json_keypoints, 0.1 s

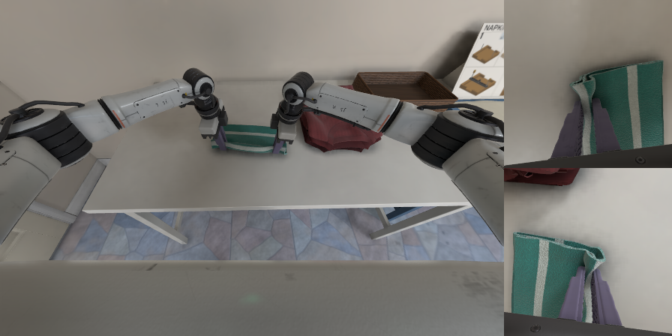R 562 -91 823, 11 9 -99, -99 6 -11, 11. L 582 111 821, 10 -10 -99, 99 -10 11, 15. Base. Head 0 56. Camera 140 0 1311, 56 0 -83, 0 -100 0
{"right": {"points": [548.2, -101.3, 941.9, 577.3, -92.1, 824.8, 546.5, -90.1, 821.5]}, "left": {"points": [569.5, 122.7, 940.2, 598.9, 109.2, 823.3, 564.1, 112.9, 819.5]}, "base": [0.0, 0.0, 0.000], "head": [0.001, 0.975]}

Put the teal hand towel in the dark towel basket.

{"right": {"points": [552.3, -101.7, 939.0, 577.9, -93.3, 821.4, 553.0, -91.7, 818.8]}, "left": {"points": [573.1, 123.8, 938.3, 598.1, 110.7, 820.9, 570.9, 113.6, 818.0]}, "base": [0.1, 0.0, 0.000]}
